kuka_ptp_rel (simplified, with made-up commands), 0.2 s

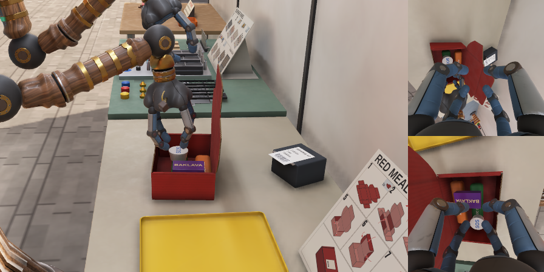R joints -17 8 -5 101 -3 -101 -105, 599 -56 137, 15 -1 -99, -58 81 -10, 49, tips 0 -35 178, 34 0 178, 0 34 177, -34 0 178. L joints -10 6 5 127 13 -101 -125, 641 132 339, 50 -27 -82, 67 72 17, 55, tips 0 38 179, 37 0 179, 0 -37 179, -37 0 179. Torso joints 563. Base. Camera 486 -1291 705, 14 90 -41, 99 -14 3

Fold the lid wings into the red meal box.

R: PTP_REL {A1 3.46, A2 -4.76, A3 1.89, A4 5.17, A5 -0.22, A6 2.06, A7 -7.30}
R: GRIP(40.7)
R: SET_thumb({thumb_x 0.0, thumb_y 0.2, thumb_z 0.5})
R: SET_index({index_x 2.5, index_y -0.8, index_z 0.6})
R: SET_middle({middle_x 0.0, middle_y 2.4, middle_z 0.7})
R: SET_ring({ring_x -2.5, ring_y 0.0, ring_z 0.6})
L: PTP_REL {A1 -1.86, A2 0.26, A3 -1.26, A4 -0.51, A5 1.24, A6 7.70, A7 5.17}
L: GRIP(55.7)
